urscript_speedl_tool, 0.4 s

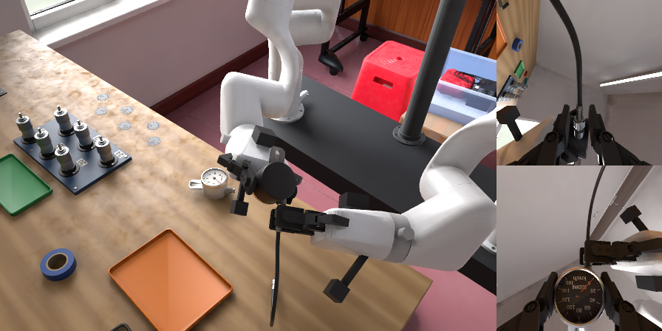R 32 492 470, 21 -31 -93, 91 40 7, 58. L 60 509 414, -97 -24 2, 20 -84 -50, 27. Camera 730, 0 69 72, 100 0 0

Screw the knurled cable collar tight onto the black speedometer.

speedl(in_tool([-0.010, -0.015, 0.013, -0.61, 0.00, -0.49]), a=5) # right
rq_move(114) # right
speedl(in_tool([-0.004, 0.008, 0.004, 0.78, -0.02, -0.01]), a=5) # left
rq_move(178) # left
